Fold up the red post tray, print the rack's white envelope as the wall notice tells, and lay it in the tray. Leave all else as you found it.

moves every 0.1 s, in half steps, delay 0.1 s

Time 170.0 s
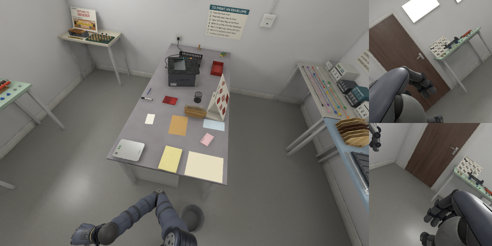C552 R391728251473596491404473507017t515531624i521562626m504563625r487563622l472565609e470739301 L360728198453583531572556459036t515478624i524427626m506427625r490460566l479460560e441762142

B555501488
B557500486
B559500484
B562500484
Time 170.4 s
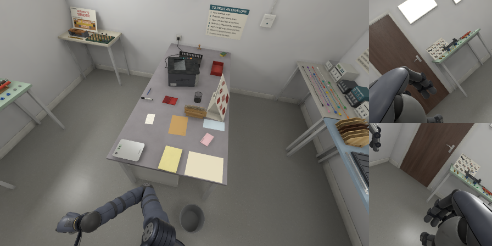C552 R367728264472596492404473511017t515531624i521562626m504563625r487563622l472565609e446739312 L334728213455583533570556456036t515478624i524427626m506427625r490460566l479460560e410762155

B565500484
B566500483
B568500483
B570499482
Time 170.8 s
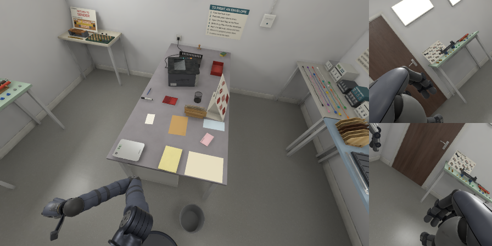C552 R347728278472596493405473515017t515531624i521562626m504563625r487563622l472565609e430739321 L312728228456583535569556453036t515478624i524427626m506427625r490460566l479460560e388762165

B571499481
B572499483
B573499483
B574499482
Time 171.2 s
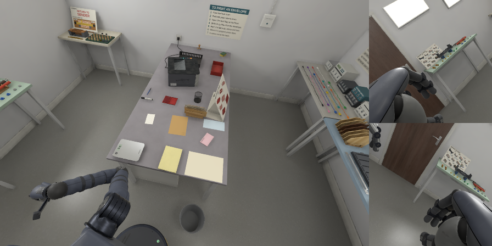C552 R322728296472596495406473520017t515531624i521562626m504563625r487563622l472565609e407739334 L284728248458583537566556450036t515478624i524427626m506427625r490460566l479460560e357762181

B574499482
B574499483
B575499483
B575499482
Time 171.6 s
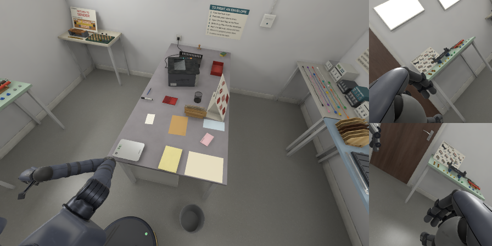C552 R297728316472596496407473525017t515531624i521562626m504563625r487563622l472565609e384739350 L257728270460583539563556446036t515478624i524427626m506427625r490460566l479460560e326762200

B574499482
B573499483
B572499483
B571499483
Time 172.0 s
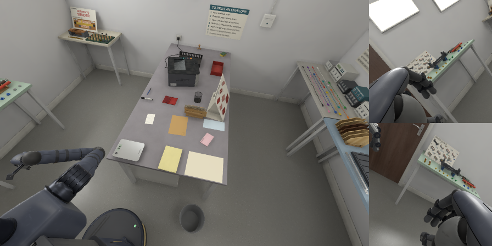C552 R273728338471596498408473530017t515531624i521562626m504563625r487563622l472565609e362739367 L230728294462583541560556443036t515478624i524427626m506427625r490460566l479460560e296762220

B569499484
B568499484
B566499484
B564499485
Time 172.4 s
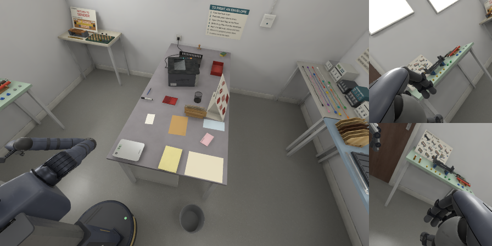C552 R251728359471596499410473535017t515531624i521562626m504563625r487563622l472565609e342739384 L207728318464583543557556440036t515478624i524427626m506427625r490460566l479460560e268762240

B562499486
B560499487
B557499487
B554499488
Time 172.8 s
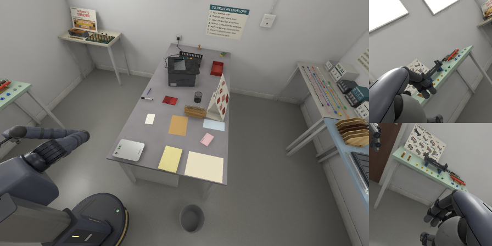C552 R233728379471596500412473539017t515531624i521562626m504563625r487563622l472565609e325739400 L187728340466583545555556437036t515478624i524427626m506427625r490460566l479460560e245762260

B552499489
B549499489
B545499490
B541499492
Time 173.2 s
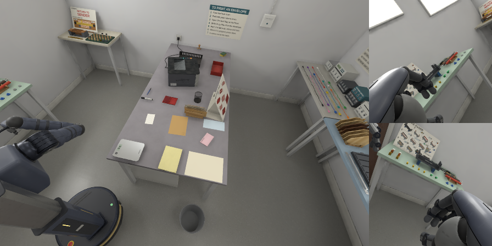C552 R219728397471596502413473542017t515531624i521562626m504563625r487563622l472565609e311739414 L171728359468583546552556435036t515478624i524427626m506427625r490460566l479460560e226762277

B538500493
B535500493
B531500492
B527500493
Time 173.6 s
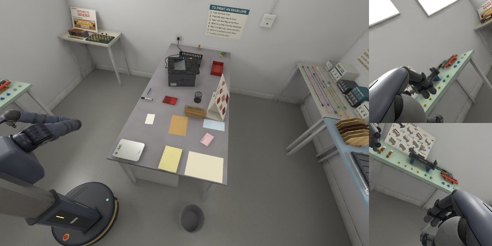C552 R207728411471596502414473545017t515531624i521562626m504563625r487563622l472565609e299739426 L158728375469583547550556434036t515478624i524427626m506427625r490460566l479460560e210762292

B523500494
B519500495
B515500496
B511500497
